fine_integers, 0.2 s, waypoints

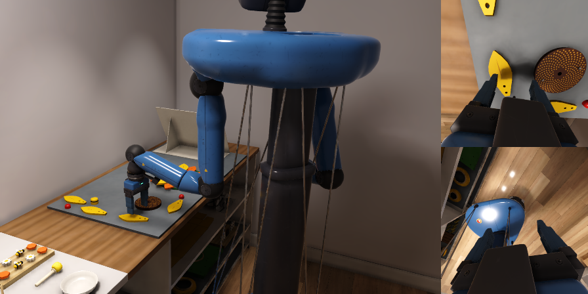R 240 -215 768, 0 0 -100, 0 -100 0, 94. L 279 421 803, 0 0 -100, 59 -81 1, 70. Base. Camera -1100 683 1527, 87 -39 -32, -40 -92 4
23989,-21490,76848,31414,17,17,9400,27891,42089,80347,29797,9782,53,7007,0,0,0

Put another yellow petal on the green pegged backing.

23999,-21488,76846,31412,17,17,9400,26820,44146,80086,28430,13247,-4,7006,-11,10,0
